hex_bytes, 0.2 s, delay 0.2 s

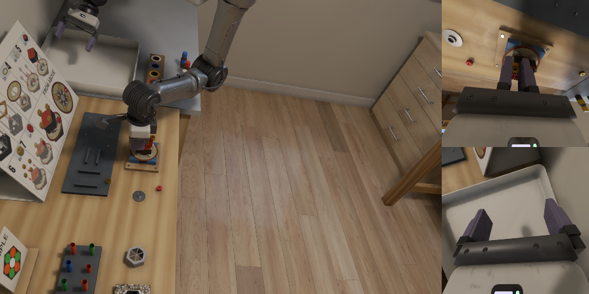R -345 729 1085, -24 68 -69, -97 -19 15, 94. L -64 775 703, 0 100 0, -18 0 98, 14. Base. Camera 1657, 17 71 68, 97 -23 0

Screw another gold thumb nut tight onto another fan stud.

8008008008008008000008048027FD8027FADA3E5B800800800
